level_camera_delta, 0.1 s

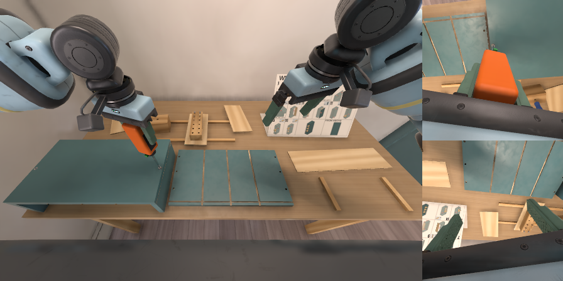R 197 237 284, -6 98 16, -94 0 -35, 110. L -179 281 248, 1 100 2, -95 0 32, 42. Base. Head 0 50. Camera 564, 0 77 64, 100 0 0

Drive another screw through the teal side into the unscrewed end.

R500500501 L500506500501503500490 B500500500
